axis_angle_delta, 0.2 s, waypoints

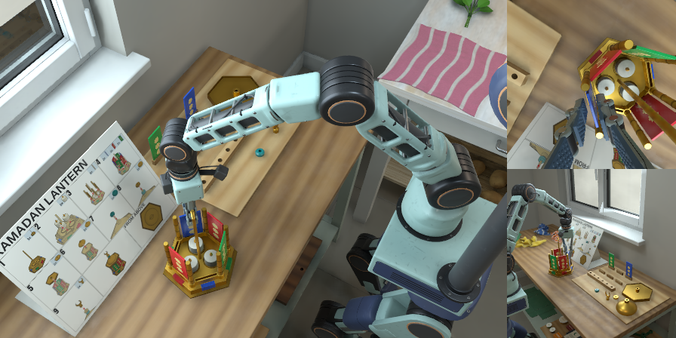R 524 255 140, 0 1 -100, -75 66 0, 18. Base. Camera 70 757 1242, 29 -51 -81, -87 -50 1

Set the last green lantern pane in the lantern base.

position: 0.0 0.0 1.5; rotation: 0.92 0.38 0.08 0.5
base: 0.0 0.0 0.0
